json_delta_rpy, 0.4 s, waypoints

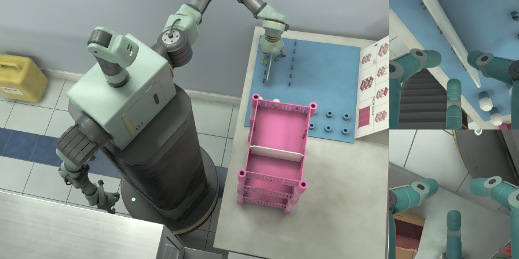R -72 -290 479, -3 7 -100, 89 46 0, 40, tips 0 -28 147, 24 14 147, -24 14 147. L 187 575 969, 0 0 -100, 89 46 0, 33, tips 0 25 146, 21 -12 147, -21 -12 146. Base. Camera 657 -257 2428, -32 25 -92, 75 65 -8

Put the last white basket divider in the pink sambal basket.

{"right": {"position": {"x": 0.0, "y": 0.1, "z": 0.0}, "rotation": {"roll": 0.0, "pitch": 0.1, "yaw": 0.0}, "thumb": {"thumb_x": 0.0, "thumb_y": -0.2, "thumb_z": 0.2}, "middle": {"middle_x": -0.1, "middle_y": -0.1, "middle_z": 0.0}}, "left": {"position": {"x": 0.1, "y": 2.3, "z": -32.3}, "grip": 0.13, "thumb": {"thumb_x": 0.0, "thumb_y": -8.7, "thumb_z": 0.0}, "index": {"index_x": -7.5, "index_y": 3.9, "index_z": 0.1}, "middle": {"middle_x": 6.4, "middle_y": 4.3, "middle_z": 0.1}}, "base": {"forward": -0.1, "left": -0.3, "turn_left": 0.0}}
